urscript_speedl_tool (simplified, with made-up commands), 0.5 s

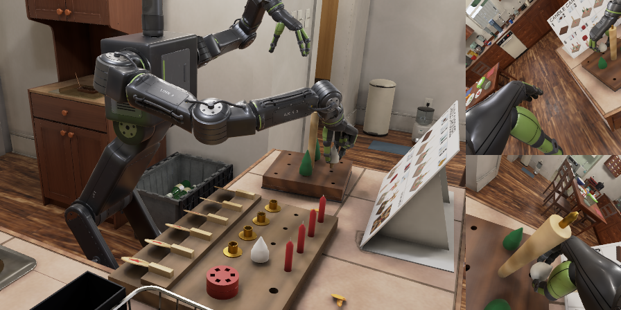R 298 474 1206, 0 100 1, 67 -1 74, 28, tips 15 24 124, 23 67 125, 6 67 125, -10 42 56, -22 42 51. L 195 243 1586, 0 100 0, -91 0 41, 96, tips 15 12 123, 21 -106 124, 4 -106 125, -13 -107 122, -28 -104 102. Base. Camera 563, 1 37 93, 100 -3 0

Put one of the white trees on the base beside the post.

right: speedl(in_tool([-0.003, 0.004, 0.023, 0.00, 0.00, 0.00]), a=5)
right: rq_move(219)
right: set_thumb([0.000, 0.000, 0.000])
right: set_index([0.000, 0.000, 0.000])
right: set_middle([0.000, 0.000, 0.000])
right: set_ring([-0.002, 0.002, -0.002])
right: set_little([0.000, 0.000, 0.000])
left: speedl(in_tool([0.000, 0.000, 0.000, 0.00, 0.00, 0.00]), a=5)
left: rq_move(0)
left: set_thumb([0.000, 0.000, 0.000])
left: set_index([0.000, 0.000, 0.000])
left: set_middle([0.000, 0.000, 0.000])
left: set_ring([0.000, 0.000, 0.000])
left: set_little([0.000, 0.000, 0.000])
set_base([0.000, 0.000, 0.000])
